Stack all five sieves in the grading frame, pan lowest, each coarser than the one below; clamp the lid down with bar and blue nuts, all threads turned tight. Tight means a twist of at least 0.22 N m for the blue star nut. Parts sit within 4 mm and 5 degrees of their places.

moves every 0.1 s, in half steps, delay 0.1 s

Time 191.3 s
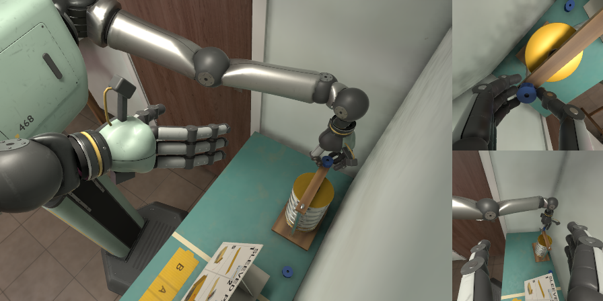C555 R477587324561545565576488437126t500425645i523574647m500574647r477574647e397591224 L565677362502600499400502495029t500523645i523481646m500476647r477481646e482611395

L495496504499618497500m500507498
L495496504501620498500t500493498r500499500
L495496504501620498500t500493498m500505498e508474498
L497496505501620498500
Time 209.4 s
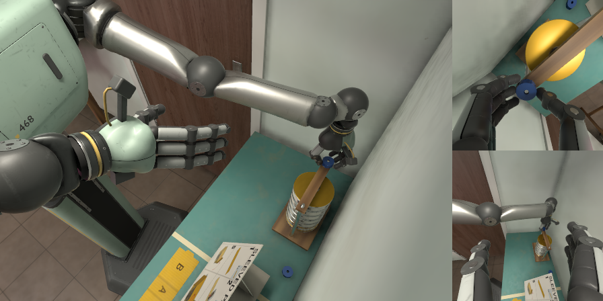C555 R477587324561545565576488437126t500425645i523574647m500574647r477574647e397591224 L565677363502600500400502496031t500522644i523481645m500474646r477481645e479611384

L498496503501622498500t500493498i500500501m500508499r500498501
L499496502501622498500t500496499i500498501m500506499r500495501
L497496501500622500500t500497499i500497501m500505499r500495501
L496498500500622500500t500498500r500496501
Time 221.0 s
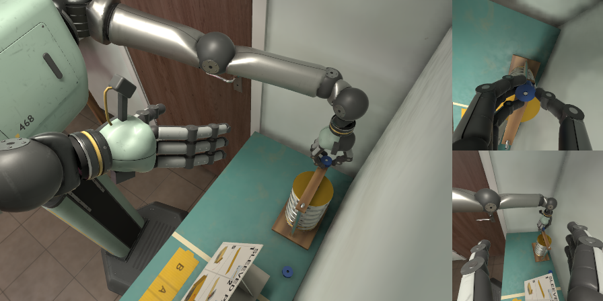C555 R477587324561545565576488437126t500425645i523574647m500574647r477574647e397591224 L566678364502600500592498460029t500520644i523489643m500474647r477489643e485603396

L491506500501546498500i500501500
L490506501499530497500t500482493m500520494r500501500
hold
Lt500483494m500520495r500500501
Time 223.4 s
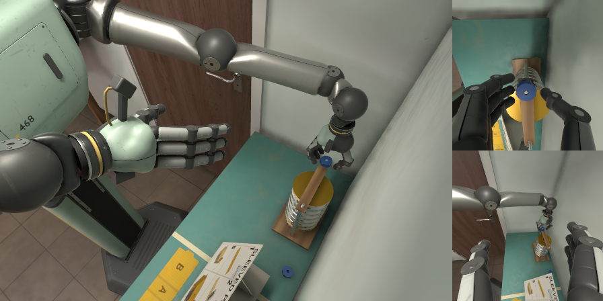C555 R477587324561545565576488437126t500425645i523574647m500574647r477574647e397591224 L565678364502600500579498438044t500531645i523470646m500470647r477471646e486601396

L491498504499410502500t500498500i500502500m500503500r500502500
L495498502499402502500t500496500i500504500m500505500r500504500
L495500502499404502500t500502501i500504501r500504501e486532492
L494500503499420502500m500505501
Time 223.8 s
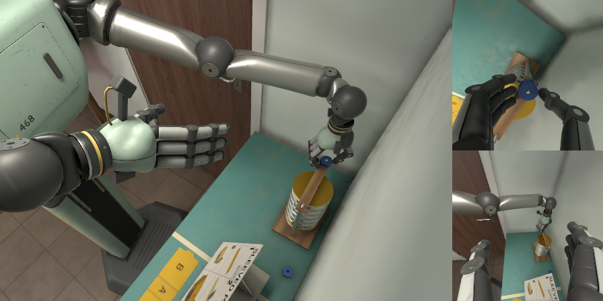C555 R477587324561545565576488437126t500425645i523574647m500574647r477574647e397591224 L565677364502600499600498495036t500528644i523473646m500474646r477474646e484607397

L493498501500444500500i500504500m500500501r500504500
L494496503500470500500i500505500m500499500r500505500
L497498505500490500500t500499500i500501500m500502499r500501500
L501500507t500488497i500505499m500509498r500505499
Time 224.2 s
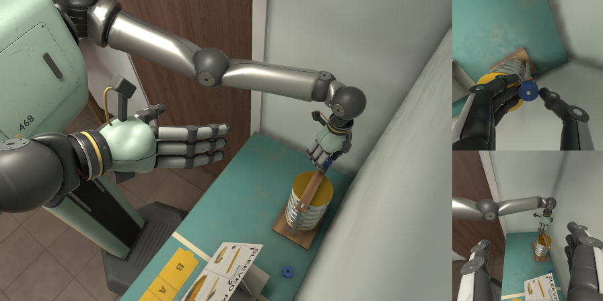C555 R477587324561545565576488437126t500425645i523574647m500574647r477574647e397591224 L564678364502600499592499539036t500529645i523478647m500475647r477479647e481614396

L500502504500502500500t500499500i500501500m500502500r500501500
L500504504500508500500t500498501i500503500m500501500r500502500
L498508503501516498500t500494499i500503499m500506498r500503499
L496510503501528498500t500482494i500509497m500512497r500509497
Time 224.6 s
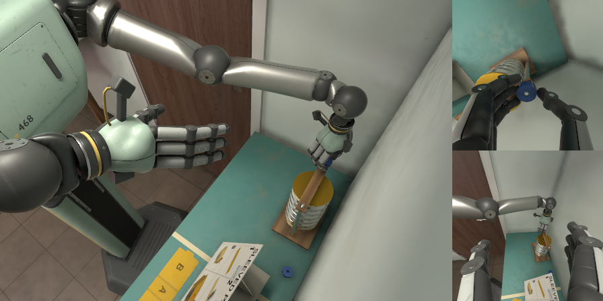C555 R477587324561545565576488437126t500425645i523574647m500574647r477574647e397591224 L565678365502600499593499538033t500525644i523480646m500475647r477481646e482611396

L495508504500538500500t500474488i500513495m500517495r500513495
L495508504500542500500t500476489m500517496
L494508503501542498500t500476489i500508498m500520495r500508498
L492508502501528498500t500477490i500503500m500520496
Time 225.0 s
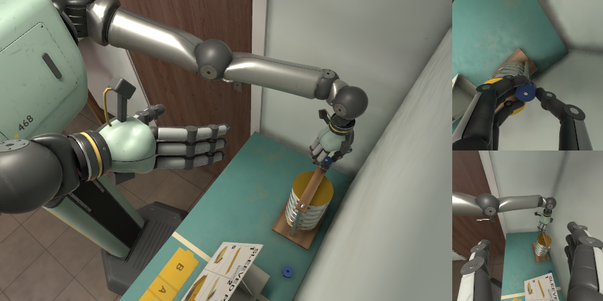C555 R477587324561545565576488437126t500425645i523574647m500574647r477574647e397591224 L566678365502600498599499515029t500521643i523491643m500474646r477489644e484608397

Lt500478490i500501500m500519496r500505498
L491506504t500479491i500499500m500522494r500505498
Lt500481492i500499500
Lt500482493i500498501m500521495r500504499
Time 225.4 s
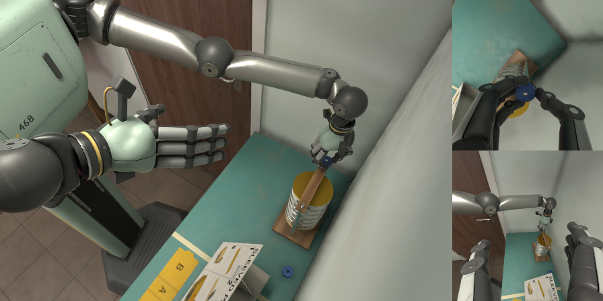C555 R477587324561545565576488437126t500425645i523574647m500574647r477574647e397591224 L566678365502600498600498505029t500520643i523492643m500473646r477490644e484607397

L491506504502508501500t500483494r500503499
L492506502501528498500
L492506502501546498500t500483494m500520495
L492506502501536498500t500484494
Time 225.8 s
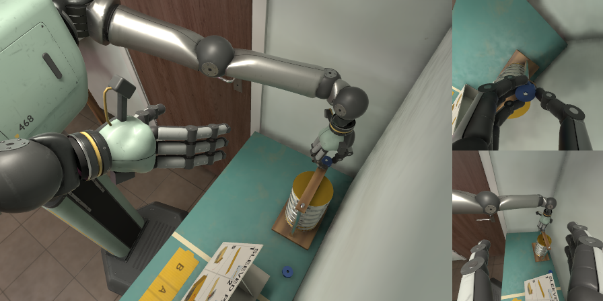C555 R477587324561545565576488437126t500425645i523574647m500574647r477574647e397591224 L566678364502600499600498497029t500521644i523491643m500474647r477490644e485606397

Li500498501m500519495r500502500
Lt500485494r500501500
Lt500486495i500501500m500519495r500500501
Lt500489496i500501500m500514497r500500501
L492502502t500496499m500505499r500501500
L493498501t500501500i500499500m500500501r500500499
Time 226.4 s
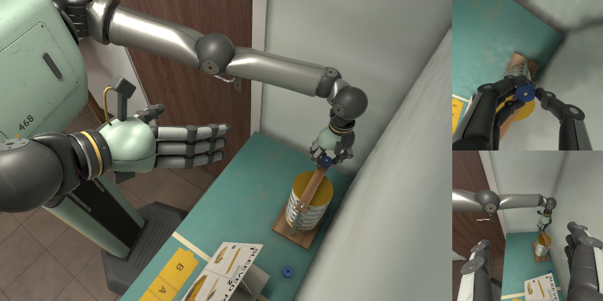C555 R477587324561545565576488437126t500425645i523574647m500574647r477574647e397591224 L566678364502600499598497483030t500521644i523491644m500473647r477490644e485604397

L493496501m500499500r500499500
Li500498500r500498500
L494498503500502500500t500500499i500498500m500500499r500498500
Lt500502499i500496500m500498499r500496500
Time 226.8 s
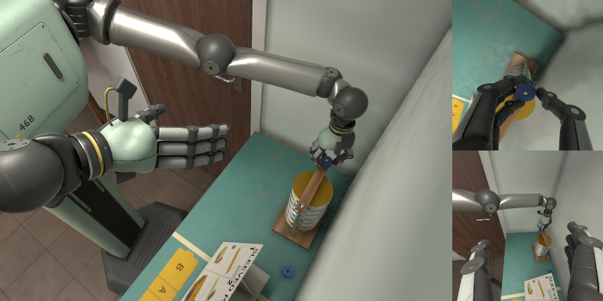C555 R477587324561545565576488437126t500425645i523574647m500574647r477574647e397591224 L566678364502600499598498482034t500523644i523490644m500471647r477490644e485604397

Lt500508500i500488501m500494499r500487501
Lt500510501i500480502m500492500r500480502
Lt500507501i500478502m500495500r500479502
Lt500503501i500489502m500499500r500490502
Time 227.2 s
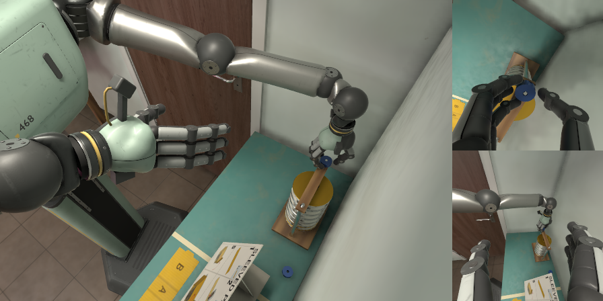C555 R477587324561545565576488437126t500425645i523574647m500574647r477574647e397591224 L566678364502600499598498481044t500528644i523480645m500466646r477479645e485604396

Li500497501m500502500r500497501
Li500502500m500503500
Li500502500m500504500r500500501
Lm500504500
hold
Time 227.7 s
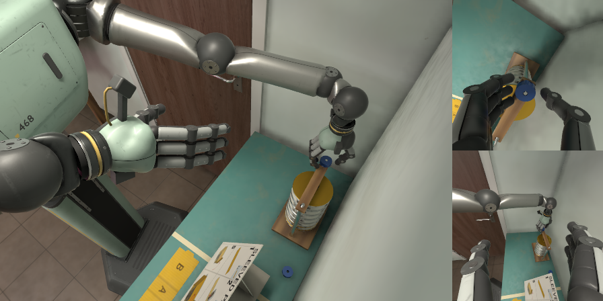C555 R477587324561545565576488437126t500425645i523574647m500574647r477574647e397591224 L566678364502600499598498481046t500531645i523470646m500467647r477470646e485604397

hold
L495476502
L490456494500498500500t500501500i500499500m500499500r500498500
L477454464500482500500m500499500r500499500e495506481
L461464430500464500500e483524461
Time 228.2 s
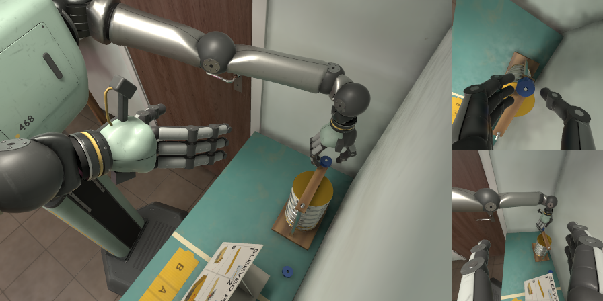C555 R477587324561545565576488437126t500425645i523574647m500574647r477574647e397591224 L565674364502600499598498482044t500531645i523470646m500469647r477469647e485603397

L451476411500454500500t500501500
L448484404499452502500
L446488403499452502500
L451488408500452500500
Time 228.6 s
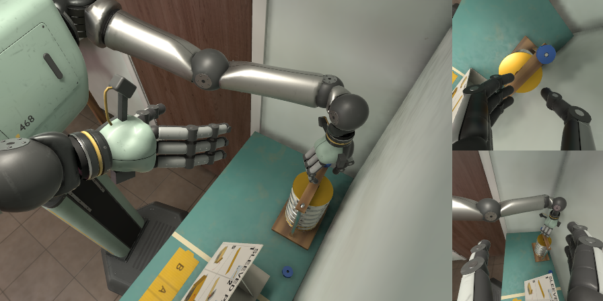C555 R477587324561545565576488437126t500425645i523574647m500574647r477574647e397591224 L557668346502600499599498513046t500532645i523469646m500469647r477469647e480610387

L451488408500452500500
L451486408499452502500
L451488408499452502500
L451488408500452500500
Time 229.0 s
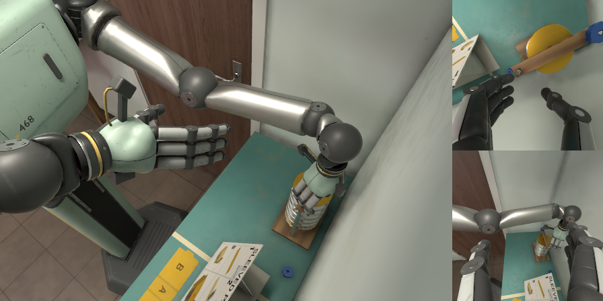C555 R477587324561545565576488437126t500425645i523574647m500574647r477574647e397591224 L547666325502600499588498548046t500532645i523469646m500469647r477469647e474612375

L452488409500452500500
L456488416500456500500
L464490434498466499500
L472492457498476499500
